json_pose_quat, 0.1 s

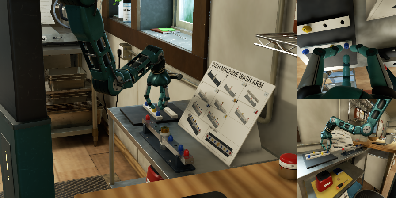R 500 177 70, 1 0 -100, -79 -61 -1, 25, tips 0 -21 152, 18 10 152, -18 11 153. Base. Camera -440 -1240 621, 51 81 -29, 85 -53 1
{"arm": {"position": [0.500, 0.177, 0.070], "rotation": [0.003, -0.898, 0.440, -0.002], "gripper": 0.025, "thumb": [0.000, -0.021, 0.152], "index": [0.018, 0.010, 0.152], "middle": [-0.018, 0.011, 0.153]}, "base": [0.000, 0.000, 0.000]}

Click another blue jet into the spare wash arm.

{"arm": {"position": [0.500, 0.177, 0.052], "rotation": [0.002, -0.898, 0.440, -0.001], "thumb": [0.000, -0.020, 0.152], "index": [0.018, 0.011, 0.152], "middle": [-0.018, 0.010, 0.153]}}
